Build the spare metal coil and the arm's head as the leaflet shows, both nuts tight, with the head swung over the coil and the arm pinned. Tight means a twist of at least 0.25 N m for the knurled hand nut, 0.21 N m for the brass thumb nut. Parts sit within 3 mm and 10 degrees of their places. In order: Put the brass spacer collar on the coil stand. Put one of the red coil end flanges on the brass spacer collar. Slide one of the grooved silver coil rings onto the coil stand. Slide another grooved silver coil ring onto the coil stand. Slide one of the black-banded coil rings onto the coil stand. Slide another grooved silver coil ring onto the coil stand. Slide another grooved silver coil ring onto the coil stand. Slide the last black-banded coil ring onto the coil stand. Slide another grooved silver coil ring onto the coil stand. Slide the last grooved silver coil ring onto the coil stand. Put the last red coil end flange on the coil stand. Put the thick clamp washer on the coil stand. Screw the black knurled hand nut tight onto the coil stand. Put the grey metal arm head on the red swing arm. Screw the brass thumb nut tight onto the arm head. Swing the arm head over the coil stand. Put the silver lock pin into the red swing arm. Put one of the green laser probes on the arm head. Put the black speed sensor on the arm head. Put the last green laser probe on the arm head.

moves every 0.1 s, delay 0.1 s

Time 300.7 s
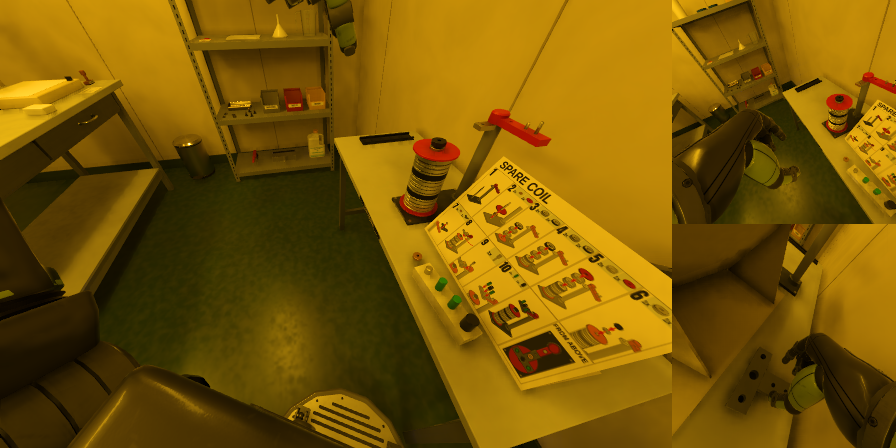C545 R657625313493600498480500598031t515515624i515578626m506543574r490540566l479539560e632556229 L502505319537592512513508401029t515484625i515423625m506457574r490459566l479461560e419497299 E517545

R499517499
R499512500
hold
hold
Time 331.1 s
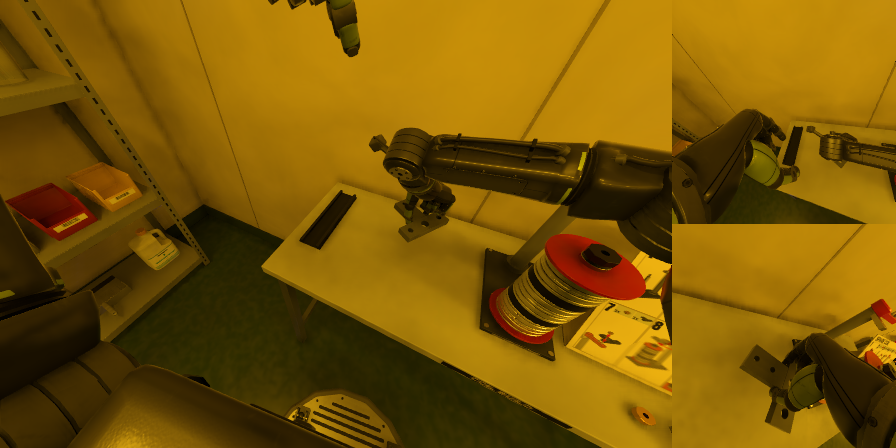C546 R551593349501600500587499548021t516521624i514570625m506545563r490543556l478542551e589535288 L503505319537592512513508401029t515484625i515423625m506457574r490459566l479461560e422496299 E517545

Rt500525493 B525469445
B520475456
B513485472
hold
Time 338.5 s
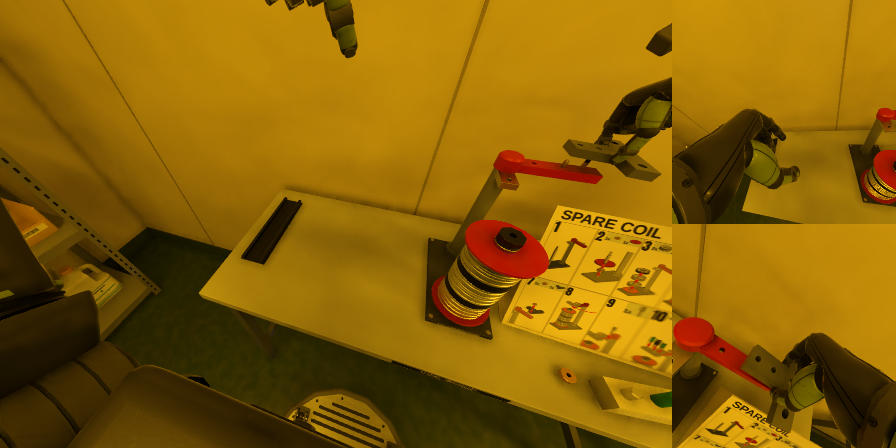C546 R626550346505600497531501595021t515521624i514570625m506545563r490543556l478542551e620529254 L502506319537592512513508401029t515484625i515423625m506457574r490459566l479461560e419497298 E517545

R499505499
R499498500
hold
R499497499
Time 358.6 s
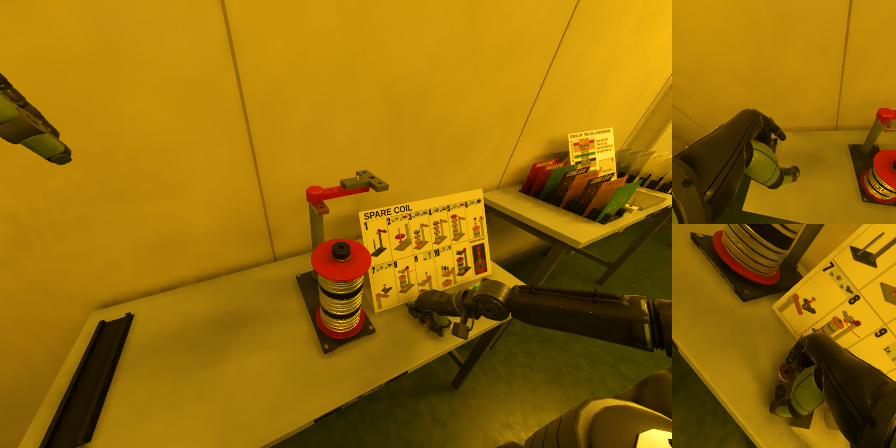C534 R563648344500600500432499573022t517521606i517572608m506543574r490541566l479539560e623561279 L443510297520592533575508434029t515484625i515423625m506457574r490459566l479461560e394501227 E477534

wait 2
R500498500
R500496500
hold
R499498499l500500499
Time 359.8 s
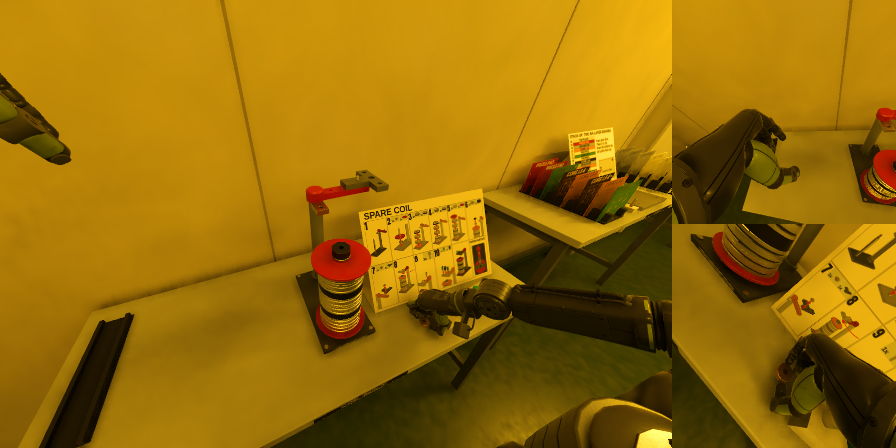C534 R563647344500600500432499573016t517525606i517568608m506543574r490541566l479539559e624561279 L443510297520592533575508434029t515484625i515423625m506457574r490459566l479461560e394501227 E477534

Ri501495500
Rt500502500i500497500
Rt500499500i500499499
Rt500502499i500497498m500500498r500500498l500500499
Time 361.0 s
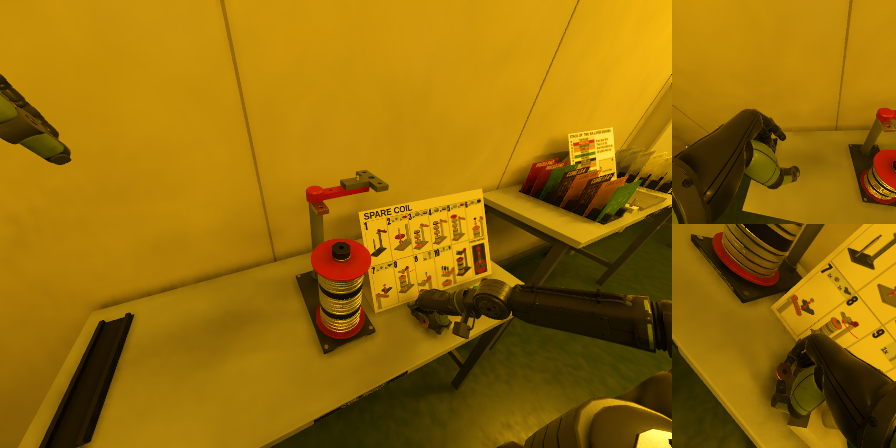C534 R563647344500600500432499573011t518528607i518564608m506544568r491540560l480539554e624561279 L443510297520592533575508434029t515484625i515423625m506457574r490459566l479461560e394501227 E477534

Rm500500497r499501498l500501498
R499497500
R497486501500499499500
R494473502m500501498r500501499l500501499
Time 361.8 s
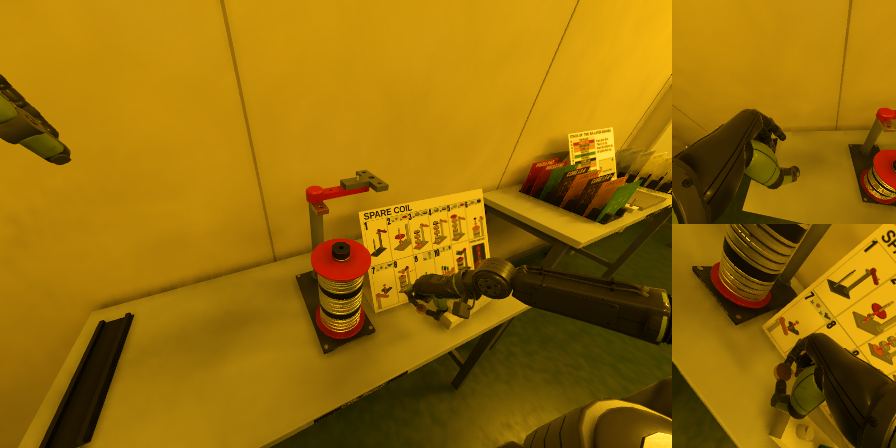C534 R556628346500600500430500571011t518528607i518564608m506545563r490542557l479541551e624560278 L443510297520592533575508434029t515484625i515423625m506457574r490459566l479461560e394501228 E477534

R477451510500497500500r500501499
R477451511
R477451513500498499500
R477452514500498499500
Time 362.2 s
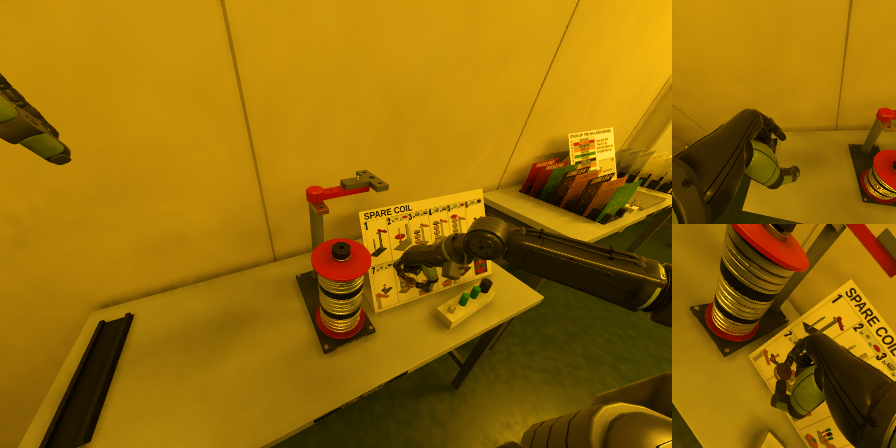C534 R546607351500600500428500569011t518528607i518564608m506545563r490543556l478542551e621558287 L443510297520592533575508434029t515484625i515423625m506457574r490459566l479461560e394501227 E477534

R477452515500498500500
R477452517500498500500
R477453519500497500500e479481530
R478454521e477478529
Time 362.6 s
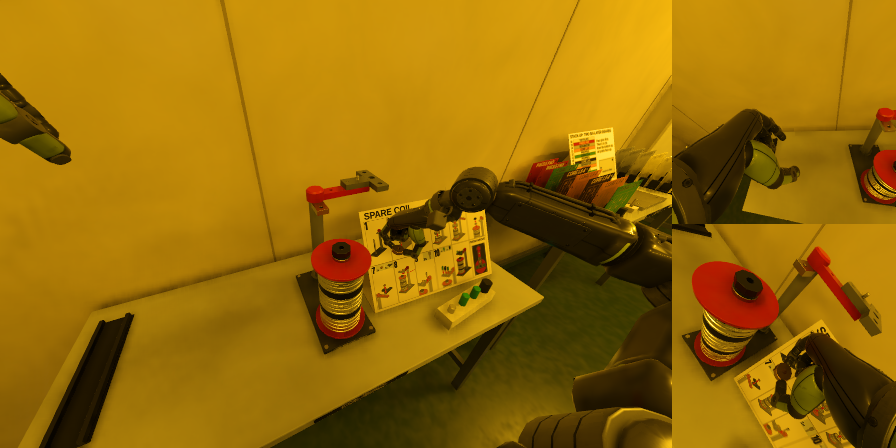C534 R536586358500600500425500566011t518528607i518564608m506545563r490543556l478542551e613552300 L443510297520592533575508434029t515484625i515423625m506457574r490459566l479461560e394501227 E477534

R479454524500498500500e474477528
R479456526500498500500
R479458529501498500500
R479461533501498500500
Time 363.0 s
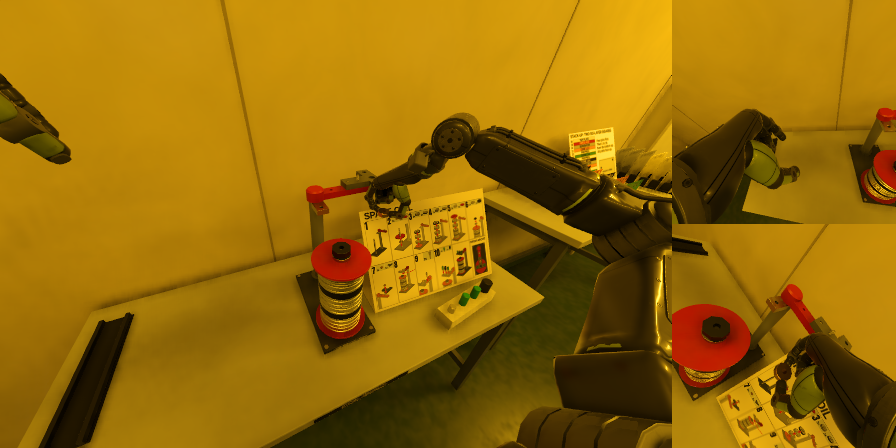C534 R527566370500600499423500564011t518528607i518564608m506545563r490543556l478542551e600542312 L443510297520592533575508434029t515484625i515423625m506457574r490459566l479461560e394501227 E477534

R481467538500498500500
R483474543501498500500
R487486547501498500500e455486521
R491496548501498500500e453491519
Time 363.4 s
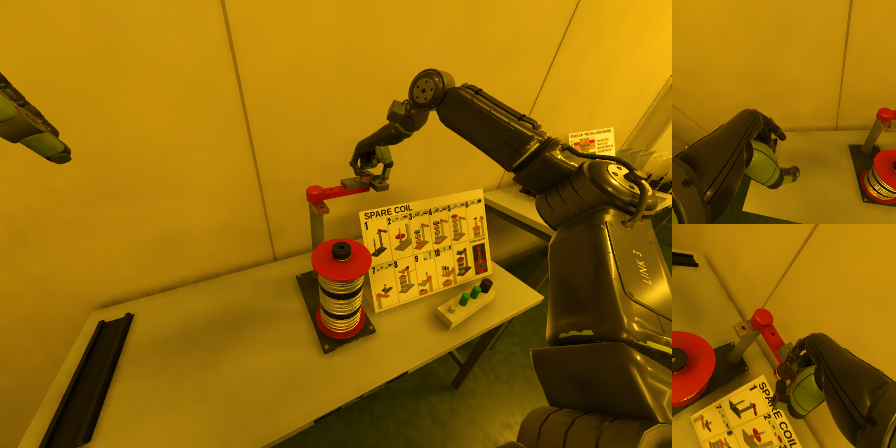C534 R519553387500600499421500561011t518528607i518564608m506545563r490543556l478542551e581535323 L443510297520592533575508434029t515484625i515423625m506457574r490459566l479461560e394501227 E477534

R495502537e461496515
R498504524
R500502512
R501500503
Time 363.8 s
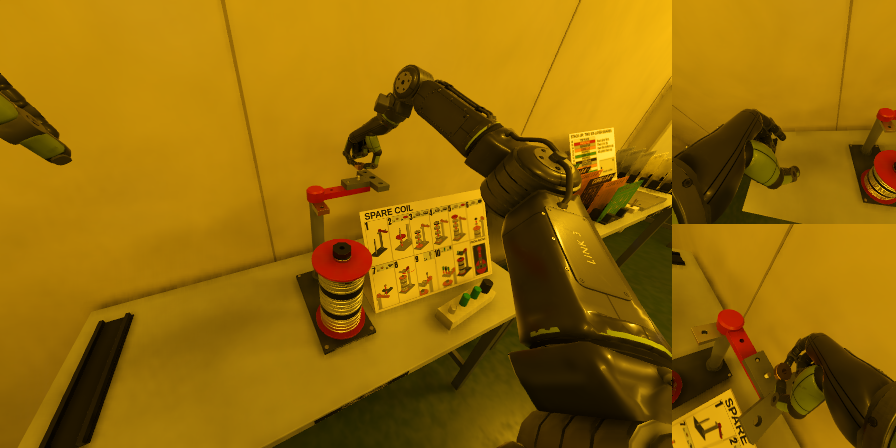C534 R517555402500600499420501560011t518528607i518564608m506545563r490543556l478542551e568534327 L444510296520592533575508434029t515484625i515423625m506457574r490459566l479461560e395501227 E477534

R501499499501500499500
hold
hold
hold
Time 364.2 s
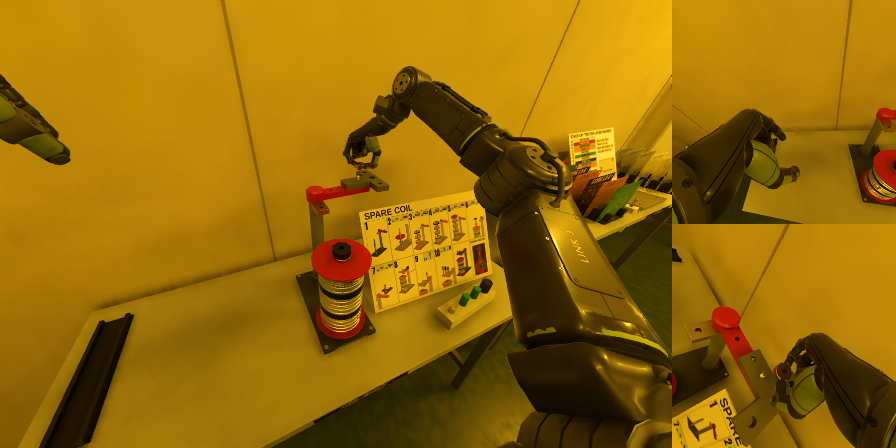C534 R517555402501600500420501560011t518528607i518564608m506545563r490543556l478542551e568534327 L444510296520592533575508434029t515484625i515423625m506457574r490459566l479461560e394501227 E477534

hold
Rt499507496
hold
hold
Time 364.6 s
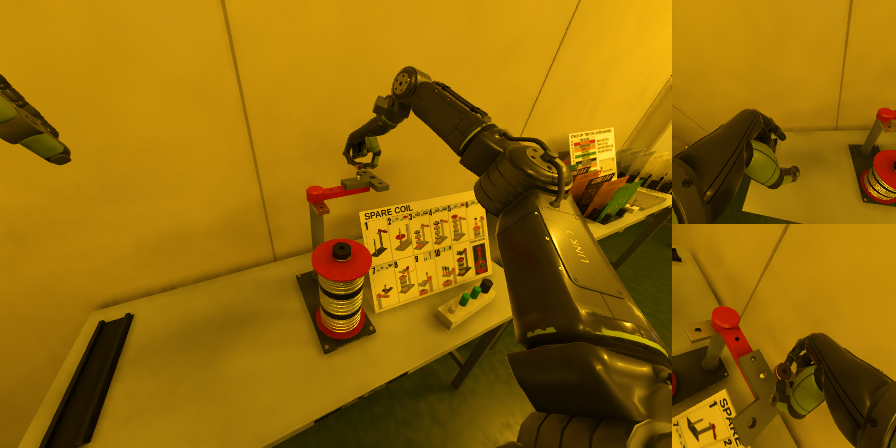C534 R517555402501600500420501560011t517528607i518564608m506545563r490543556l478542551e568534327 L443510296520592533575508434029t515484625i515423625m506457574r490459566l479461560e394501227 E477534

hold
hold
R500498497
hold
hold
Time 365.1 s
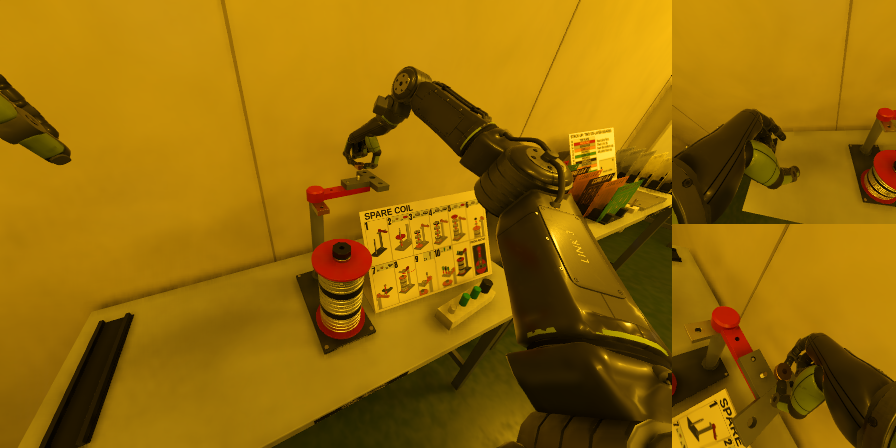C534 R517555402501600500420501560011t517528607i517564608m506545563r490543556l478542551e568534327 L443510296520592533575508434029t515484625i515423625m506457574r490459566l479461560e394501227 E477534

hold
R500499497
R499500495
R499500494
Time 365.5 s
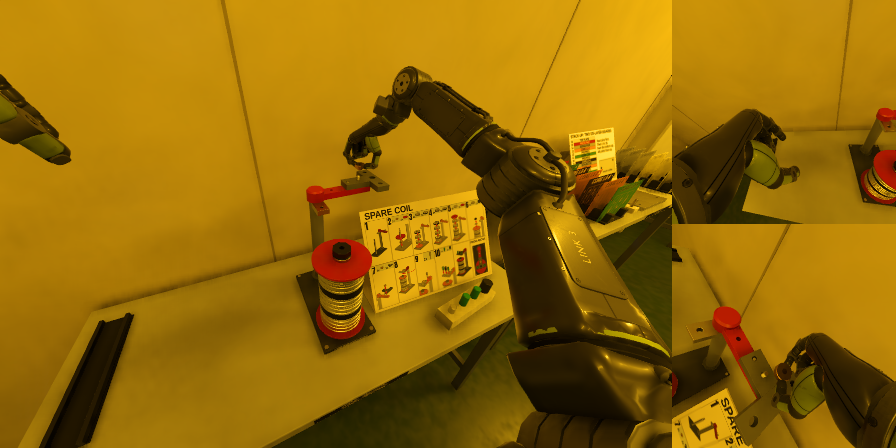C534 R517555401501600500420501560011t517528607i517564608m506545563r490543556l478542551e569534327 L443510296520592533575508434029t515484625i515423625m506457574r490459566l479461560e394501227 E477534

R499499493
R498499493
R498500493
R499500493
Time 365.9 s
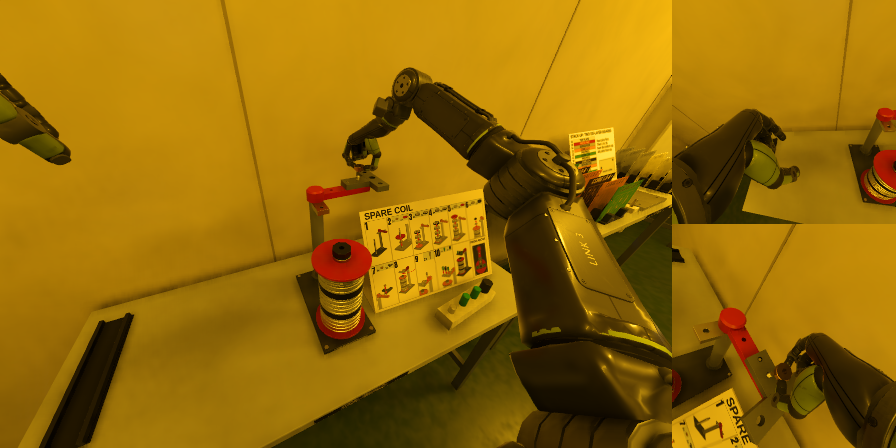C534 R517556399501600500420501560011t517528607i517564608m506545563r490543556l478542551e572535326 L443510296520592533575508434029t515484625i515423625m506457574r490459566l479461560e394501227 E477534

R499500493
R499500494
R499501496
R499503498
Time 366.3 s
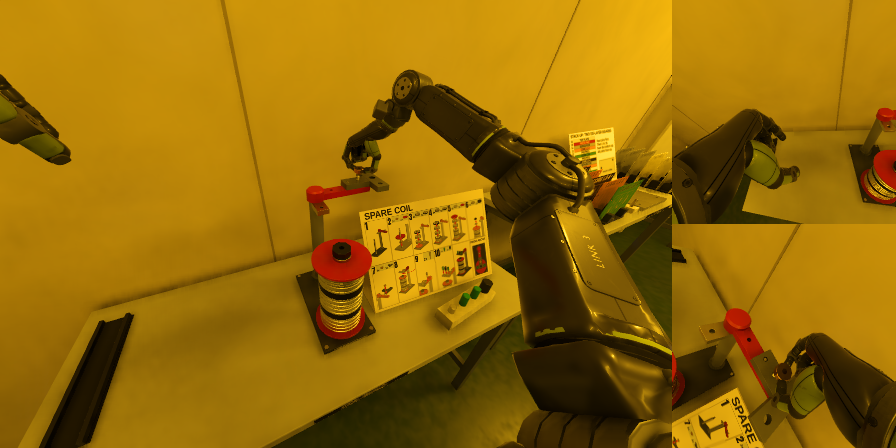C534 R516556397501600500420501560011t517528607i517564608m506545563r490543556l478542551e574535326 L443510296520592533575508434029t515484625i515423625m506457574r490459566l479461560e394501227 E477534

R499505498
R500505498
R500504499
R500506499
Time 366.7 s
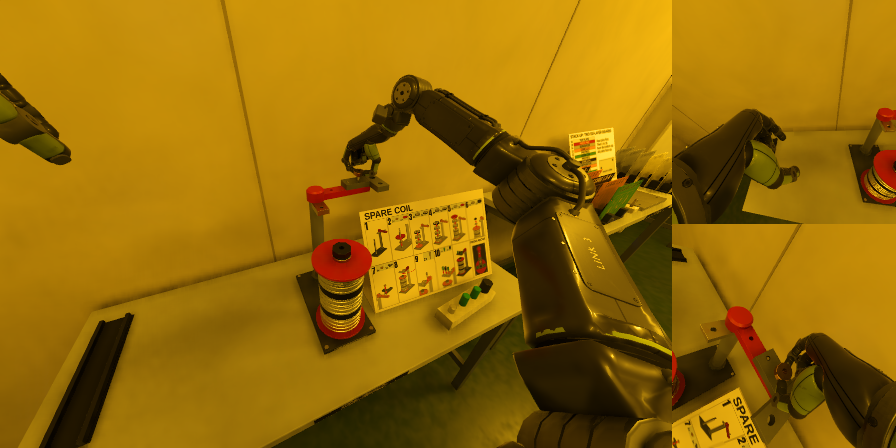C534 R516558397500600500420500560011t517528606i518564607m506545563r490543556l478542551e575536326 L443510296520592533575508434029t515484625i515423625m506457574r490459566l479461560e394501227 E477534

R500498499500500500500
hold
hold
hold
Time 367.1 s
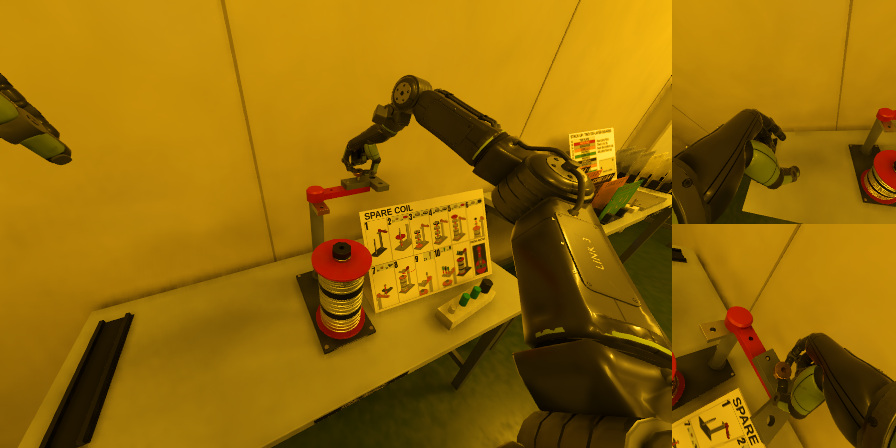C534 R516558397500600500420500560009t517530605i518564608m506545563r490543556l478542551e575536326 L443510297520592533575508434029t515484625i515423625m506457574r490459566l479461560e394501227 E477534

hold
hold
hold
R499500499
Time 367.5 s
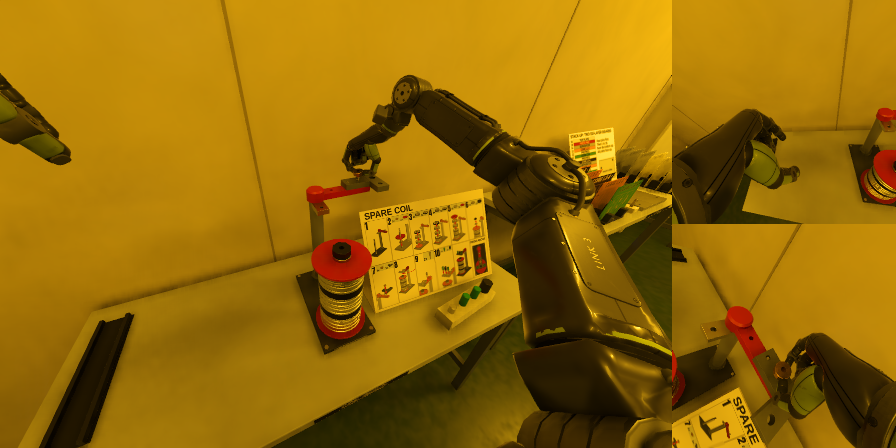C534 R517558397500600500420500560009t517531605i518564608m506545563r490543556l478542551e575536326 L443510296520592533575508434029t515484625i515423625m506457574r490459566l479461560e394501227 E477534

R499501499
R500501499
R500501499
hold
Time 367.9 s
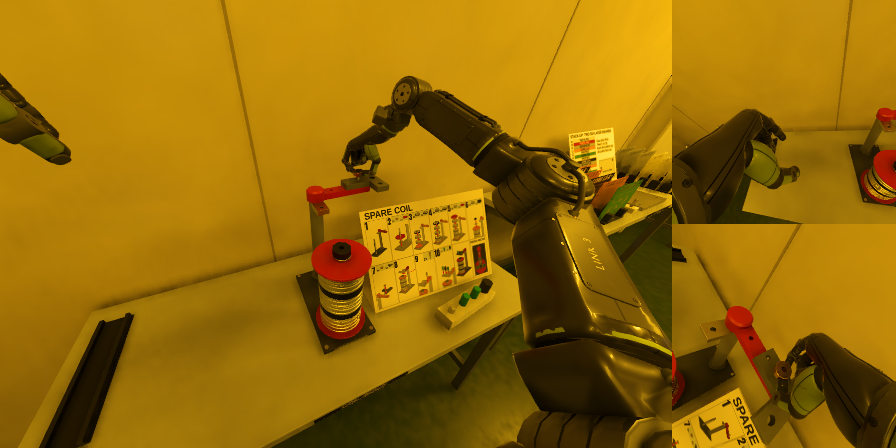C534 R516558397500600500420500560008t517531605i518564608m506545563r490543556l478542551e575537326 L443510296520592533575508434029t515484625i515423625m506457574r490459566l479461560e394501227 E477534

hold
hold
R500499499
hold
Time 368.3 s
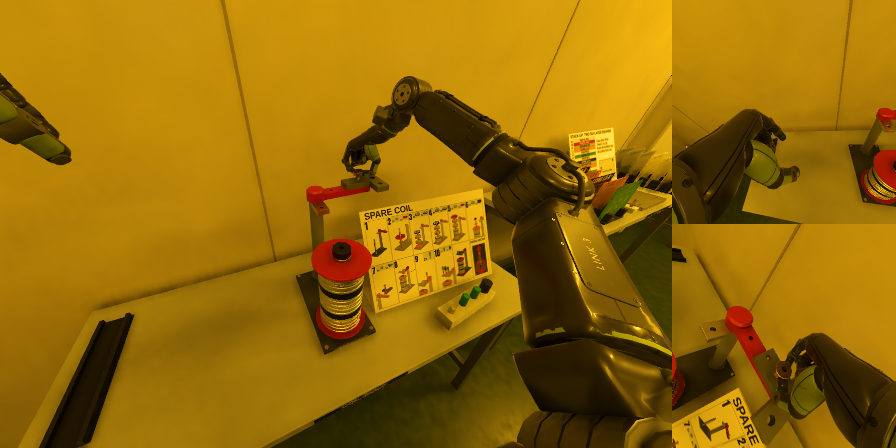C534 R516558397500600500420500560008t517531605i518564608m506545563r490543556l478542551e575537326 L443510296520592533575508434029t515484625i515423625m506457574r490459566l479461560e394501227 E477534

R500498498
hold
R500499497
R500500498
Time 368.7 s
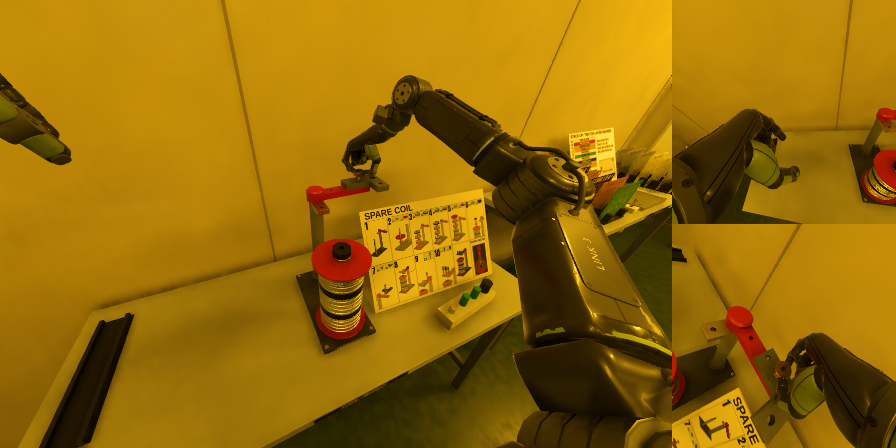C534 R517558397500600500420500560008t517531605i518564608m506545563r490543556l478542551e576537326 L443510296520592533575508434029t515484625i515423625m506457574r490459566l479461560e394501227 E477534

hold
R500501499t500503498
hold
hold
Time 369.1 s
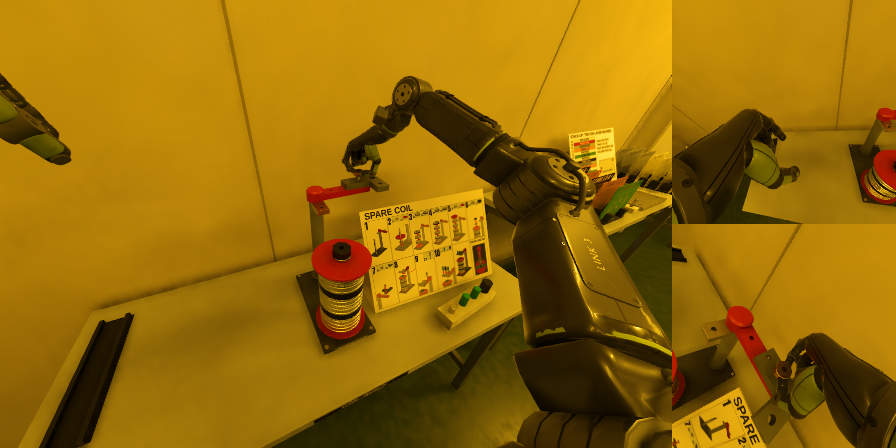C534 R517558397500600500420500560008t517531605i518564608m506545563r490543556l478542551e576537326 L443510296520592533575508434029t515484625i515423625m506457574r490459566l479461560e394501227 E477534

hold
R499499498
R498499499
R498499499
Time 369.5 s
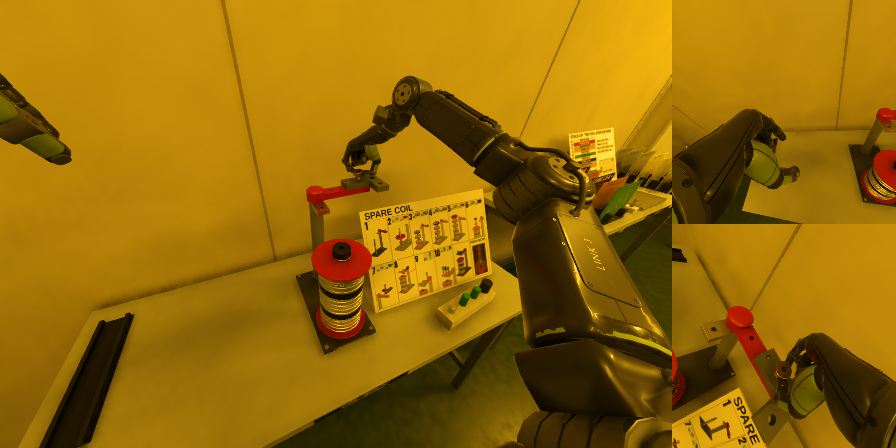C534 R516558397500600500420500560008t517531605i518564608m506545563r490543556l478542551e575537326 L443510296520592533575508434029t515484625i515423625m506457574r490459566l479461560e394501227 E477534

R499498500
R499498500
R499499499
R499500499
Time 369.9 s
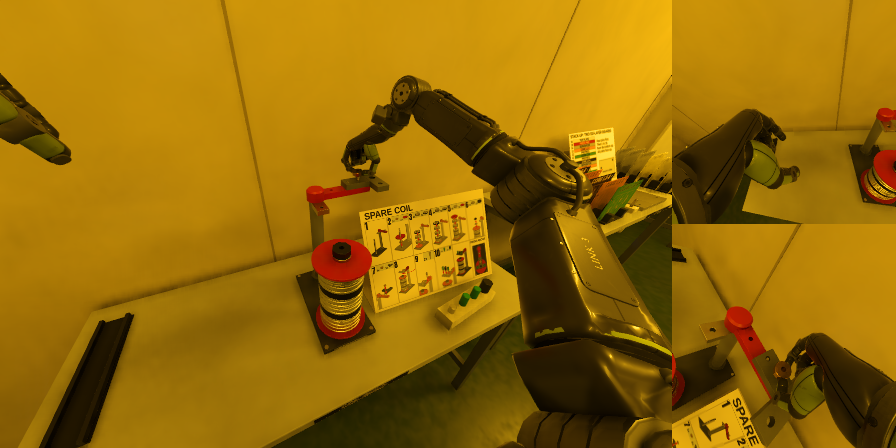C534 R516558397500600500420500560008t517531605i518564608m506545563r490543556l478542551e575537326 L443510296520592533575508434029t515484625i515423625m506457574r490459566l479461560e394501227 E477534

R500500499
R500501498
hold
hold
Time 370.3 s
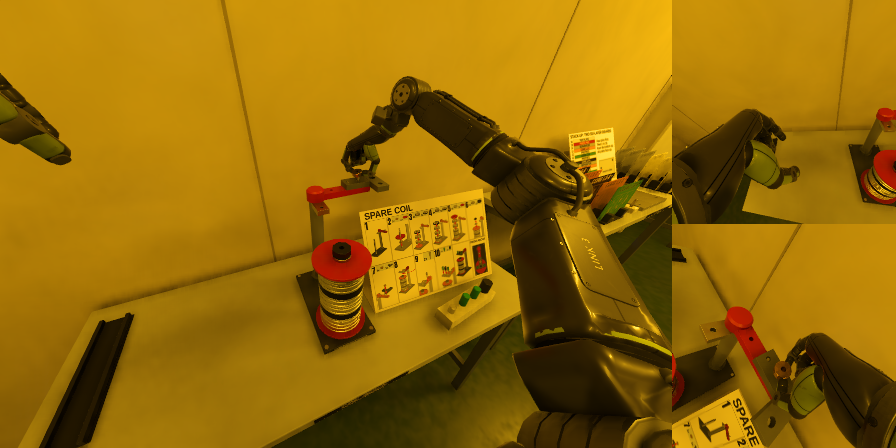C534 R516559397500600500420500560008t517531605i518564608m506545563r490543556l478542551e575537326 L443510296520592533575508434029t515484625i515423625m506457574r490459566l479461560e394501227 E477534

R500501500
R500502500
R500502499t500503499i501491496
hold
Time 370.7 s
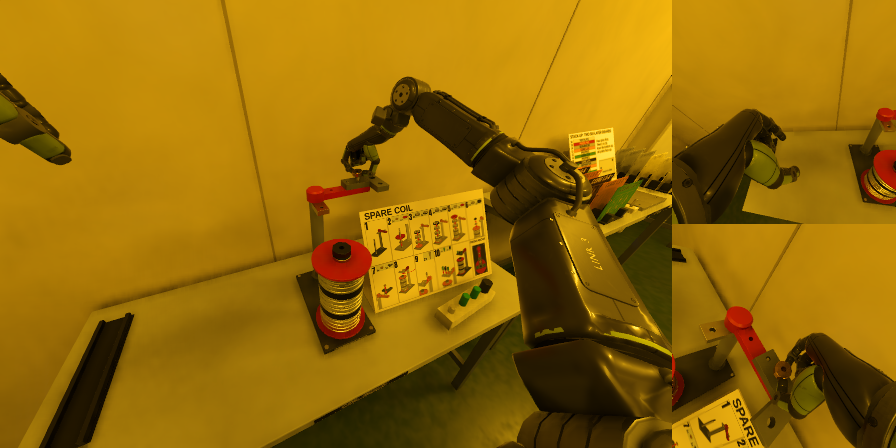C534 R516559398500600500420500560008t517531605i518564608m506545563r490543556l478542551e575537326 L443510296520592533575508434029t515484625i515423625m506457574r490459566l479461560e394501227 E477534

hold
hold
hold
R500501499
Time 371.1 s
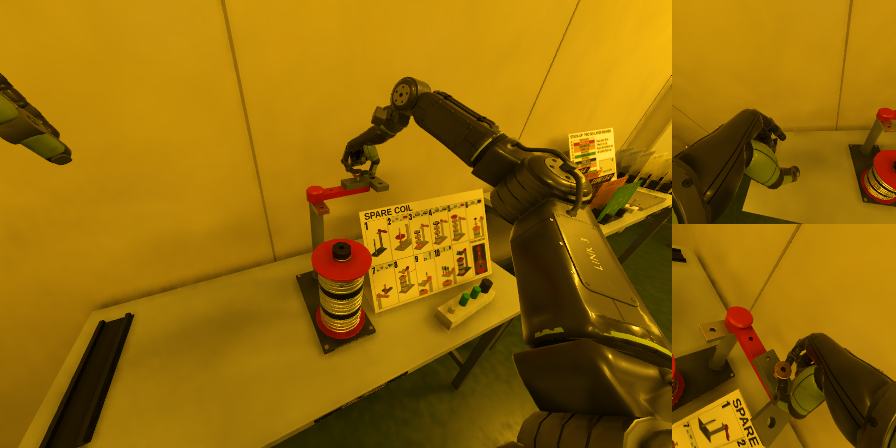C534 R516559398500600500420500560009t517531605i518564607m506545563r490543556l478542551e575537326 L443510297520592533575508434029t515484625i515423625m506457574r490459566l479461560e394501227 E477534

hold
R501501499
R503501500
R503500500
R503499498
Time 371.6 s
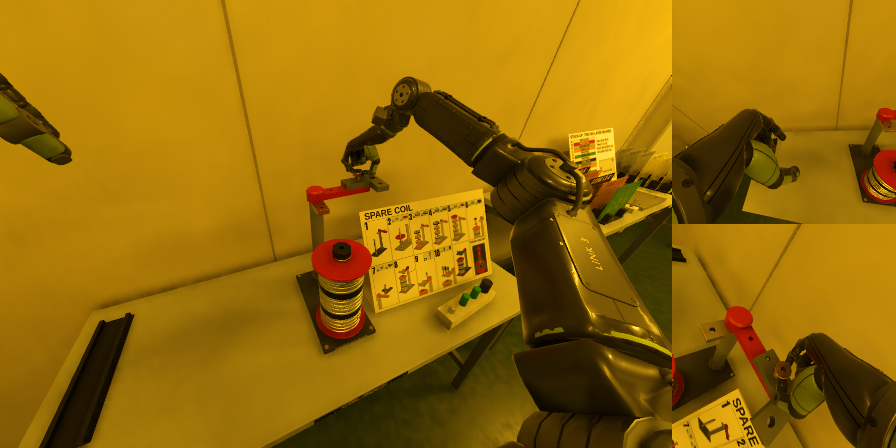C534 R516559398500600500420500560009t517531606i518564607m506545563r490543556l478542551e575537326 L443510297520592533575508434029t515484625i515423625m506457574r490459566l479461560e394501227 E477534

R503499497
R503499496
R501498496
hold
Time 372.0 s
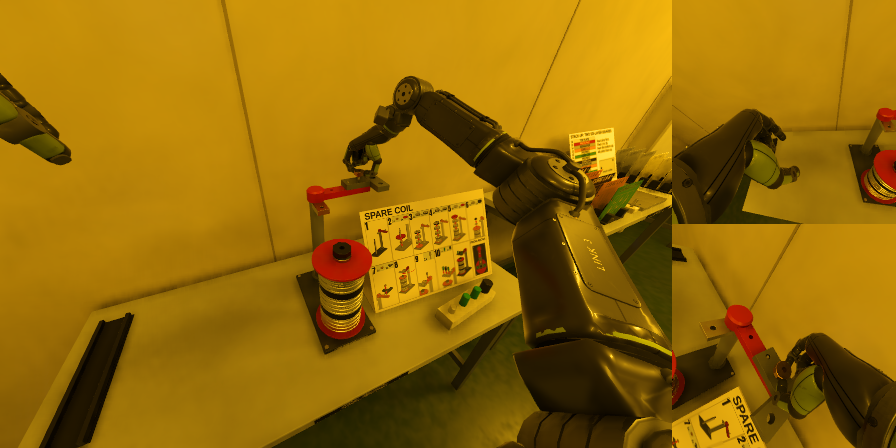C534 R517558397500600500420500560009t517530606i518563607m506545563r490543556l478542551e576537326 L443510296520592533575508434029t515484625i515423625m506457574r490459566l479461560e394501227 E477534

R498498499
R496497499
R497499498
R499500498
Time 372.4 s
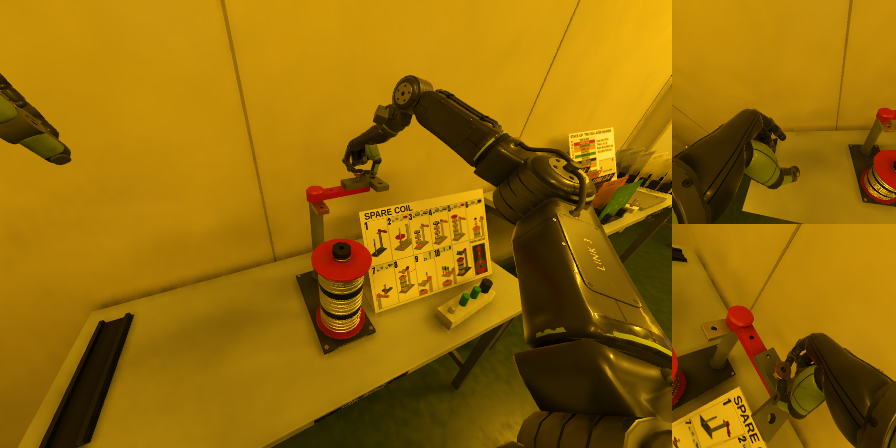C534 R516558397500600500420500560009t517530606i518563607m506545563r490543556l478542551e576537326 L443510296520592533575508434029t515484625i515423625m506457574r490459566l479461560e394501227 E477534

R500500498
R500501498
R500501499
R501501500
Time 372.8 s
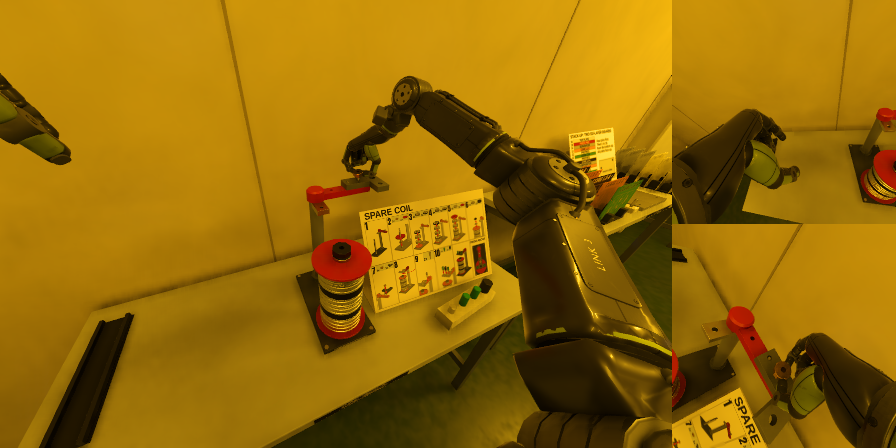C534 R516559397500600500420500560009t517530606i518563607m506545563r490543556l478542551e576537326 L443510296520592533575508434029t515484625i515423625m506457574r490459566l479461560e394501227 E477534

hold
R498499499
hold
R499499499
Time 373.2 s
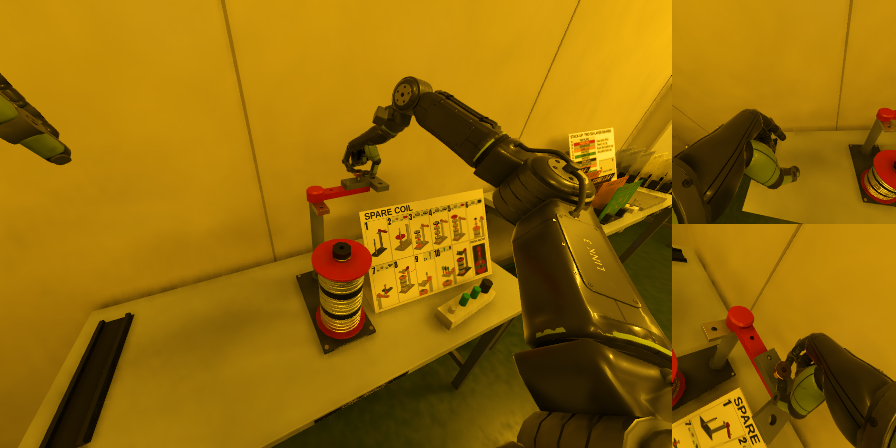C534 R516558397500600500420500560009t517530606i518563607m506545563r490543556l478542551e575537326 L443510296520592533575508434029t515484625i515423625m506457574r490459566l479461560e394501227 E477534

R499498500
hold
R498499499
R499500499
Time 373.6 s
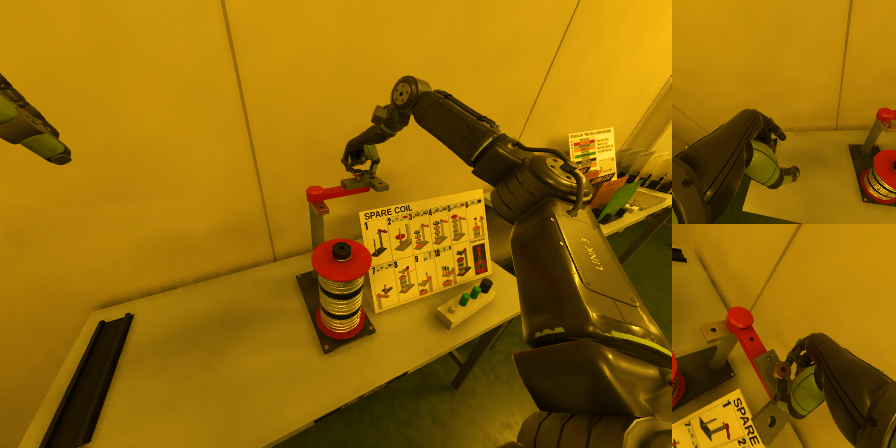C534 R516558397500600500420500560009t517530606i518563607m506545563r490543556l478542551e575537326 L443510296520592533575508434029t515484625i515423625m506457574r490459566l479461560e394501227 E477534

hold
R500501498
hold
R501501499
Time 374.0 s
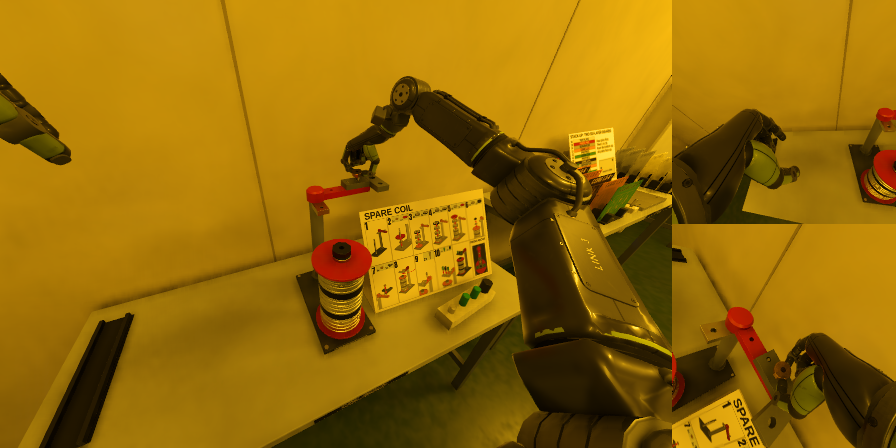C534 R516559397500600500420500560009t517530606i518563607m506545563r490543556l478542551e575537326 L443510296520592533575508434029t515484625i515423625m506457574r490459566l479461560e394501227 E477534

R501500499i501493498
R500499500
R500499501
R501499500
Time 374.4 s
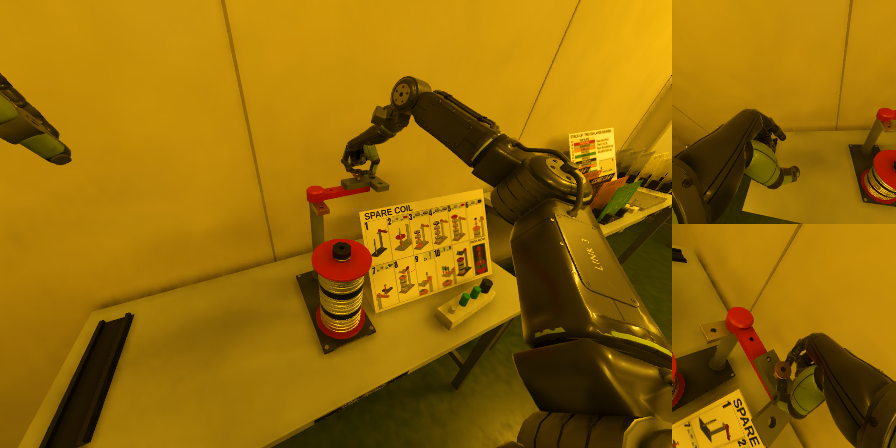C534 R516558397500600500420500560009t517530606i518564608m506545563r490543556l478542551e575537326 L443510296520592533575508434029t515484625i515423625m506457574r490459566l479461560e394501227 E477534

R501498500
hold
R499500498
hold
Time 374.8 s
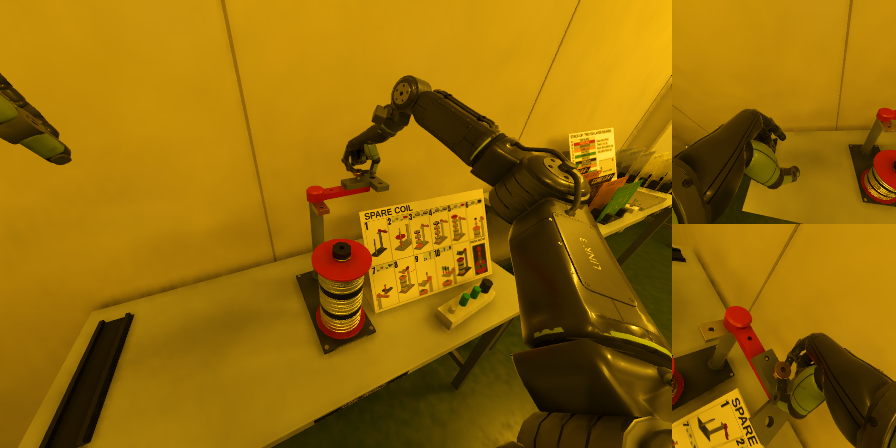C534 R516558398500600500420500560009t517530606i518564608m506545563r490543556l478542551e575537326 L443510296520592533575508434029t515484625i515423625m506457574r490459566l479461560e394501227 E477534

R499500498
R500500498
R500501498
hold
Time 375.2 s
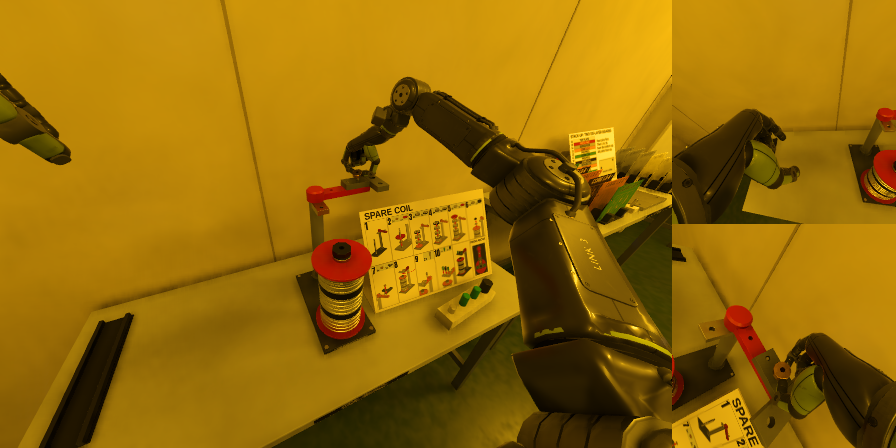C534 R516559398500600500420500560009t517530606i518564608m506545563r490543556l478542551e575537326 L443510296520592533575508434029t515484625i515423625m506457574r490459566l479461560e394501227 E477534

R500500499t501504498i501492496
R500501499
R499501498
R499500498
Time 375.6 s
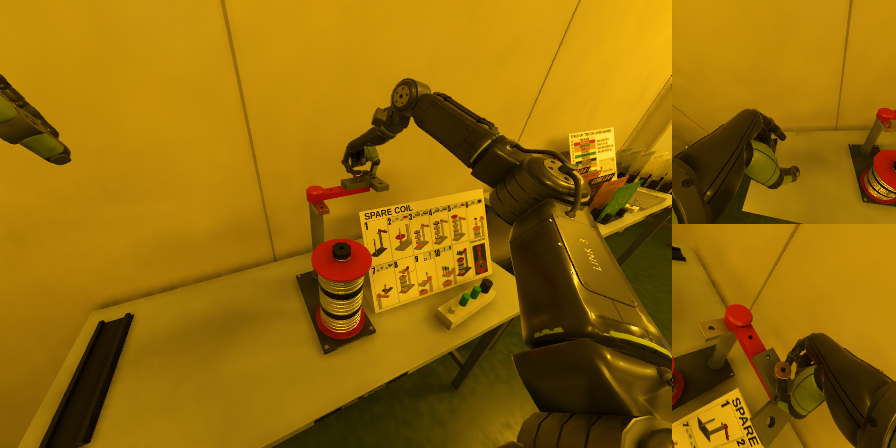C534 R516560398500600500420500560009t517530606i518564608m506545563r490543556l478542551e575538326 L443510296520592533575508434029t515484625i515423625m506457574r490459566l479461560e394501227 E477534

R499501499499500500500
hold
R499500498
R499501498
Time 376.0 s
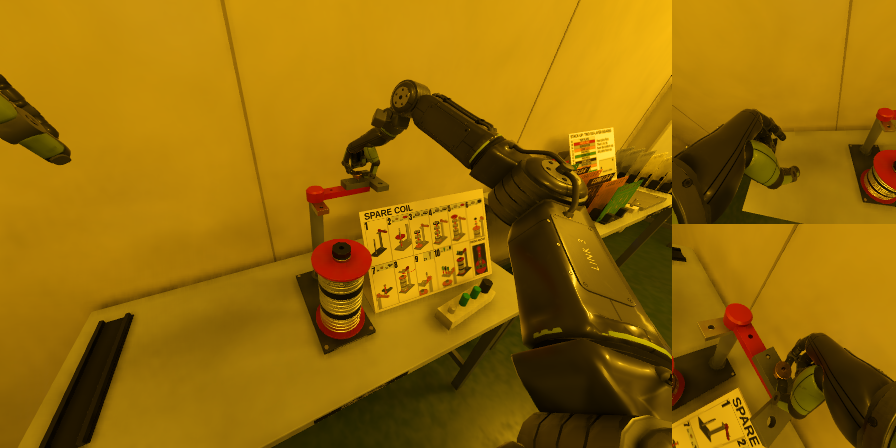C534 R516560398500600499420501560009t517530606i518564608m506545563r490543556l478542551e574538326 L443510296520592533575508434029t515484625i515423625m506457574r490459566l479461560e394501227 E477534

R499501499499500501500
R499501498
R499501498
hold
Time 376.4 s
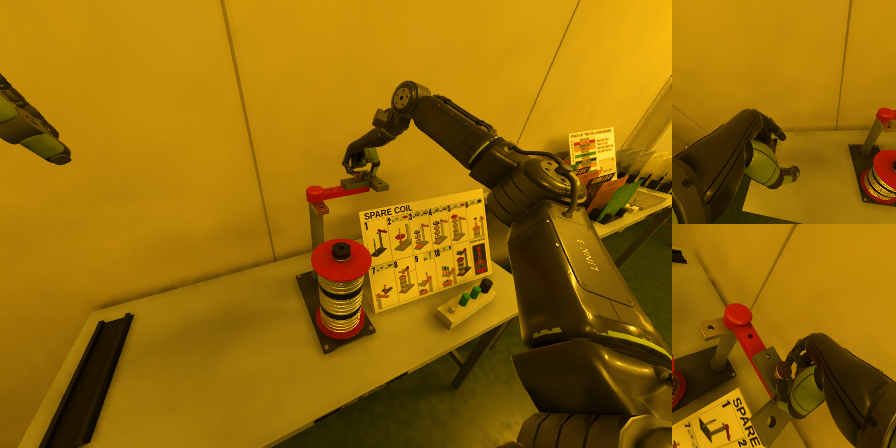C534 R516561398499600498420500560009t517530606i518564607m506545563r490543556l478542551e574538326 L443510296520592533575508434029t515484625i515423625m506457574r490459566l479461560e394501227 E477534

R499501499499500501500
R499498499500500500500
hold
R499499498
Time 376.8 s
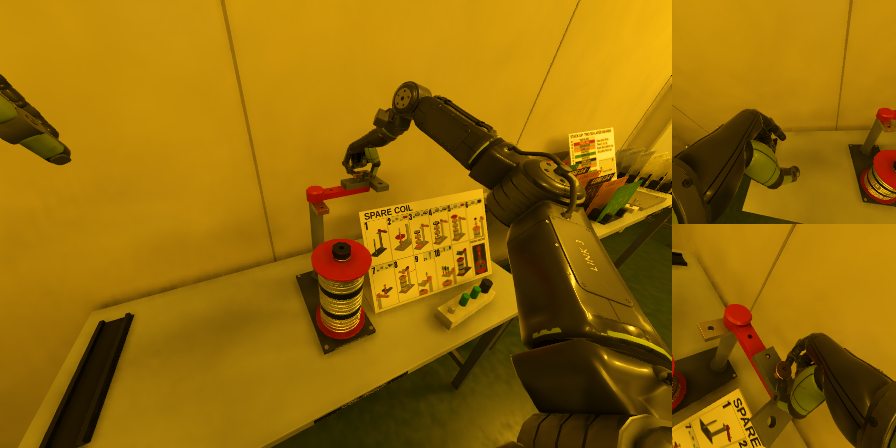C534 R516561398499600498420500560009t517530606i518563607m506545563r490543556l478542551e574538327 L443510296520592533575508434029t515484625i515423625m506457574r490459566l479461560e394501227 E477534

hold
hold
R499499498500507500500
R500499498500516500500
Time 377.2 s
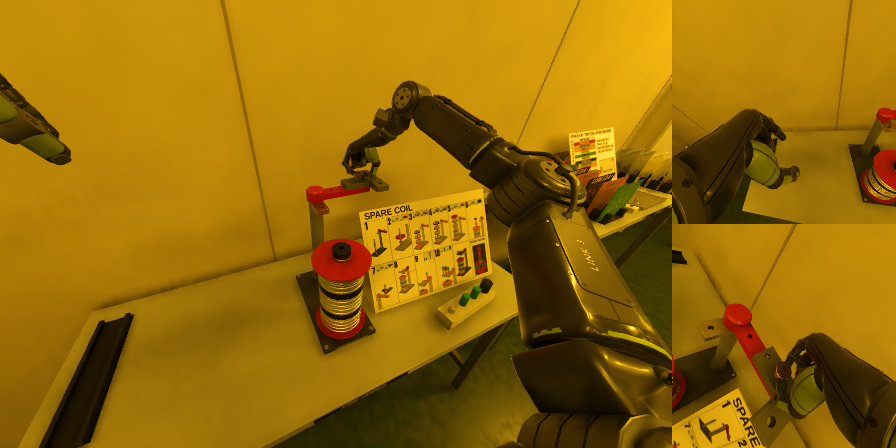C534 R517561398498600498422500563009t517530606i518563607m506545563r490543556l478542551e575538326 L443510296520592533575508434029t515484625i515423625m506457574r490459566l479461560e394501227 E477534

R501499497500524500500
R501499497500531499500
R500500496500534499500
R500500496500534500500e501488496
